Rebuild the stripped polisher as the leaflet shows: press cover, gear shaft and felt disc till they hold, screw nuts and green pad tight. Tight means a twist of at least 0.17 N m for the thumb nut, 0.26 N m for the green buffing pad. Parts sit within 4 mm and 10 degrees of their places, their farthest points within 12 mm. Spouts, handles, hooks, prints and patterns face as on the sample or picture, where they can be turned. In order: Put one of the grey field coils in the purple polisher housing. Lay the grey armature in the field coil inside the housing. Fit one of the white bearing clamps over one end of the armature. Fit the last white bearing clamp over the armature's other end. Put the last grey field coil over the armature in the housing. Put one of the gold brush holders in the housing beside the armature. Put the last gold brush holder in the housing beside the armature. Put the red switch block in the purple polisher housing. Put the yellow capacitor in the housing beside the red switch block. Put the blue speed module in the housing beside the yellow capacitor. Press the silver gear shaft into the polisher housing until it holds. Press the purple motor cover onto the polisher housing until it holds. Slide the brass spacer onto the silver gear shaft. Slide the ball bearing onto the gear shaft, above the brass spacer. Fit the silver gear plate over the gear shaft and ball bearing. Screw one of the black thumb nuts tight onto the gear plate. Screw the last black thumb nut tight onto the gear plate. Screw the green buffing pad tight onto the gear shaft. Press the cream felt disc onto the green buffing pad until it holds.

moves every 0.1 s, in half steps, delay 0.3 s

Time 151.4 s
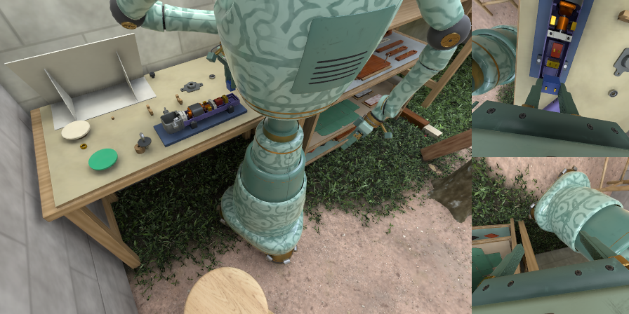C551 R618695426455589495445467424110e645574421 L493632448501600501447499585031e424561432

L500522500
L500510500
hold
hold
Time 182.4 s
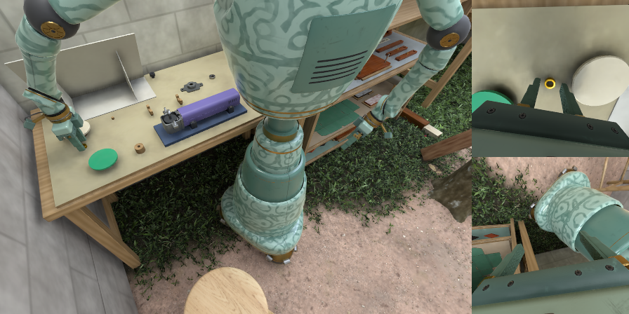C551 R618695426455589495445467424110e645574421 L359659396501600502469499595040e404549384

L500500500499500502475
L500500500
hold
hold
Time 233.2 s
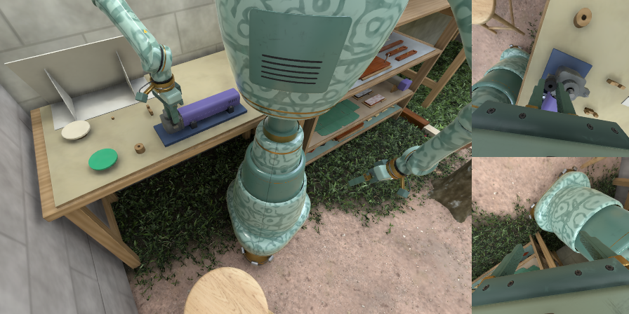C551 R616695374460589522411467469110e635574355 L444637405501600501442500582024e405534442

L499500502502614501500
L499500502500614500500
L499500502500614500500
L499500502502614501500
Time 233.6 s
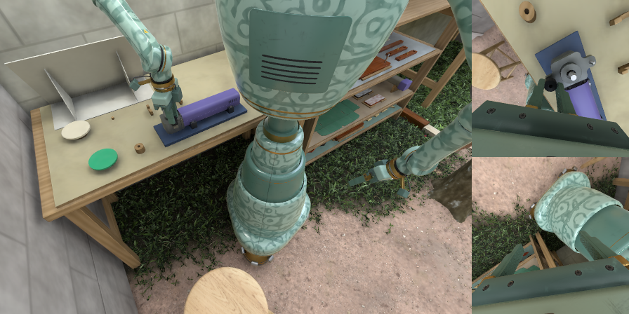C551 R616695374460589522411467469110e635574355 L444637405501600501525499597024e405535442

L500500503502614501500e501504508
L500500503502614501500
L500500503502614501500
L500500503502614501500
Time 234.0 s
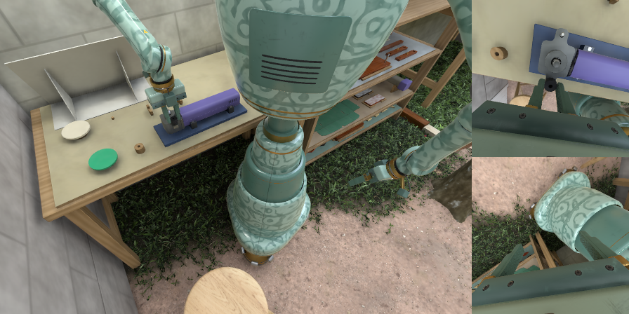C551 R616695375460589522411467469110e635574355 L444637404501600501590499543024e405535443

L500500503500614503500
L500500503502614501500
L500500503502614501500
L500500503502614501500
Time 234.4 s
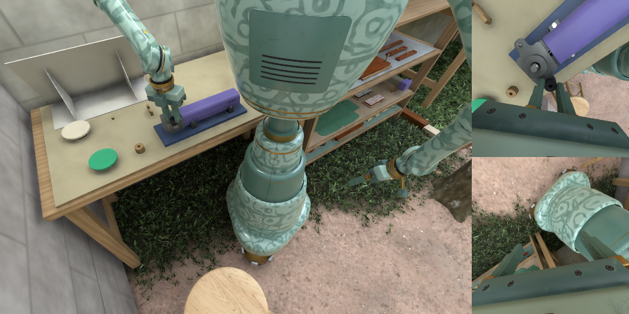C551 R616695375460589522411467469110e635574355 L444637404501600501591499459024e405535444

L500500503502614501500
L500500503502614501500
L502500501502610501500
L502500501500590500500e504506508
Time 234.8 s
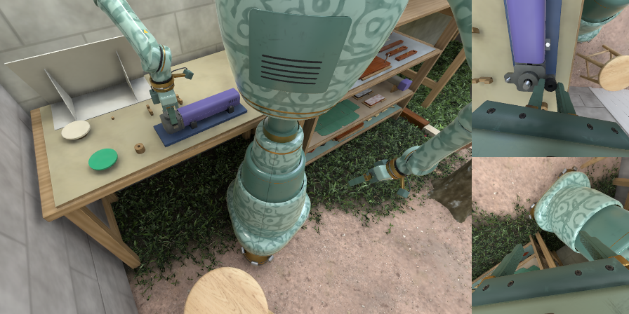C551 R616695374460589522411467469110e635574355 L444637405501600501527500404024e406535444

L502500501500564500500
L502500501500534500500
hold
hold
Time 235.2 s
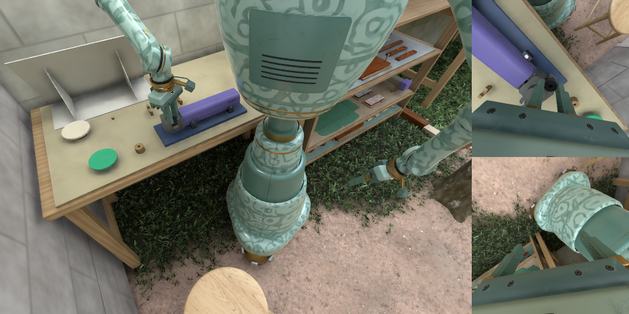C551 R616695374460589522411467469110e635574355 L444637405500600501455501411024e406536445

L502500501500500500510
L502500501500500500507
hold
hold
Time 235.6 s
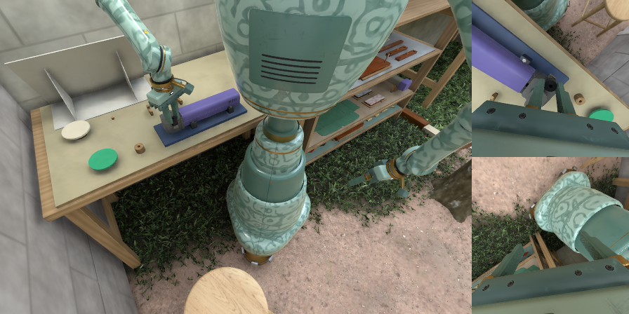C551 R616695375460589522411467469110e635574356 L444637405500600501446501416025e406536446

L498498499500494500500
L500498500500476500500
L500498500500452500500
L500498500500424500500
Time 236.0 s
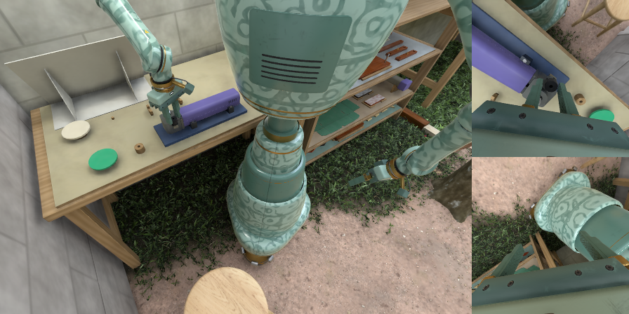C551 R616695375460589522411467469110e635574356 L444637405500600501447501415031e406537446

L500500500501402498500
L498500499501394498500
L500500500500392500500
L500500500500392500500
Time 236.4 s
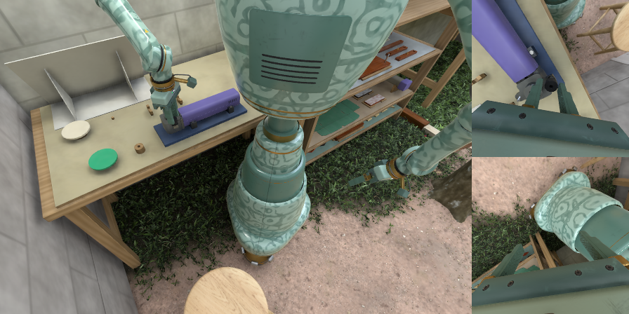C551 R616695375460589522411467469110e635574356 L444637405500600501479501402031e406536445

L500498500501392498500
L500498500501392498500
L501500498500392500500
L500500500500392500500
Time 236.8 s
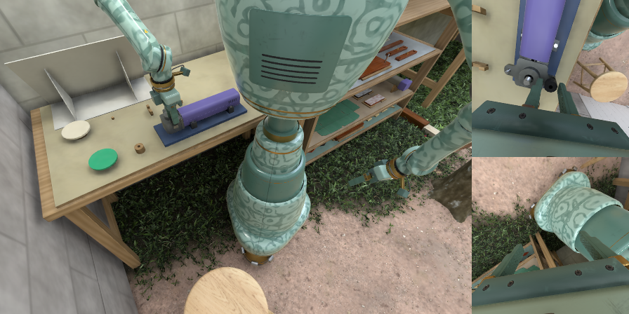C551 R616695375460589522411467469110e635574356 L444637405500600501566500425031e406536444

L500500500501390498500
L500500500501390498500
L500500500500392500500
L500500500500392500500
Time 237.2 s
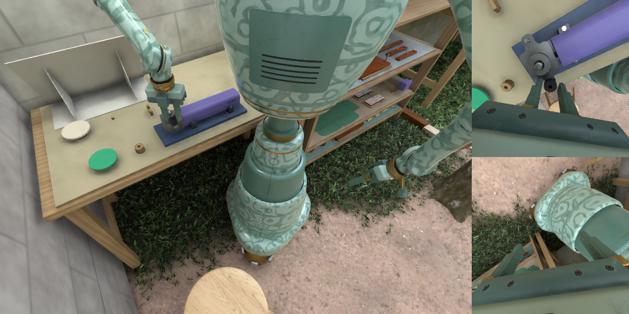C551 R616695375460589522411467469110e635574356 L444637405500600501600500498031e405535443

L500498500500392500500
L500498500498392499500
L500500500500392497500
L500500500500392500500
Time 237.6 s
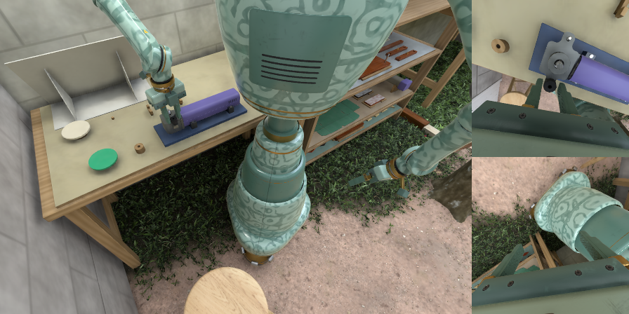C551 R616695375460589522411467469110e635574356 L444637405500600501576499565031e405535443

L500500500500390500500e502504501
L500500500500390500500
L500500500500392500500
L501498498500392500500
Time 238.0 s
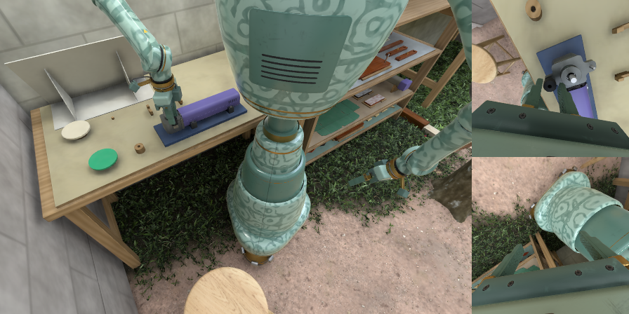C551 R616695375460589522411467469110e635574356 L444637405501600501504499600031e405534442

L500498500501392498500
L500500500501392498500
L500500500500394500500
L500500500500414500500
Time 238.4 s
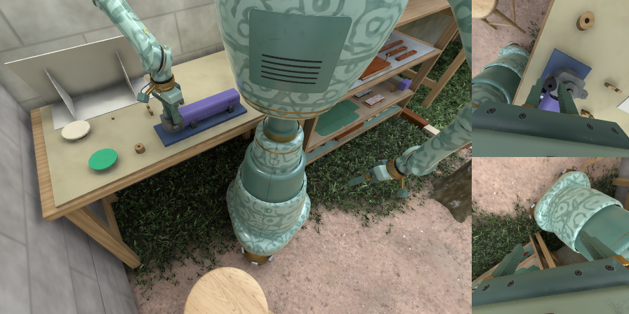C551 R616695375460589522411467469110e635574355 L444637405500600501422500562031e405534442

L500500500500440500489
L500500500500468500500
hold
hold
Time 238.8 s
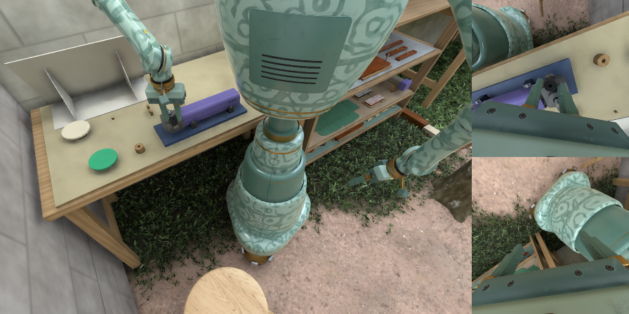C551 R616695375460589522411467469110e635574355 L444637405500600501400500496031e405534442

hold
hold
L500498500500524500500
L500498500500552500500
L500498500500578500500
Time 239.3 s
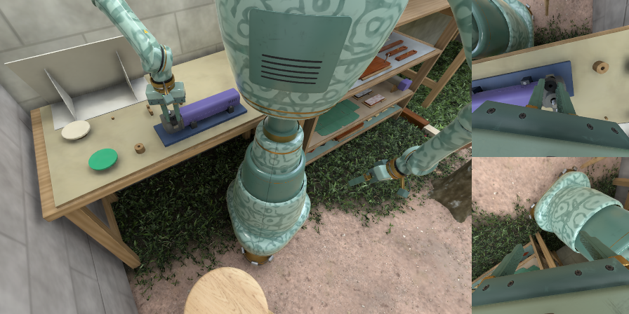C551 R616695375460589522411467469110e635574355 L444637405500600501401500487023e405534441

L500498500500600500500
L500498500500610500500
L500498500499612502500
L500498500499612502500
